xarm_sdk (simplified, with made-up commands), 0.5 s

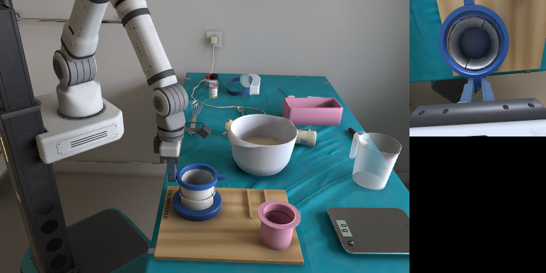R 98 -484 113, 0 0 -100, -67 -74 0, 13. Base. Camera -373 -1160 701, 57 66 -49, 76 -65 2
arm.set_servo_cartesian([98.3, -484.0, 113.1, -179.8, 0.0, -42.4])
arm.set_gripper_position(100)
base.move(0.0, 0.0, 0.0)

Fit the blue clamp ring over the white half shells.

arm.set_servo_cartesian([98.3, -484.1, 80.7, -180.0, 0.0, -42.5])
arm.set_gripper_position(3)
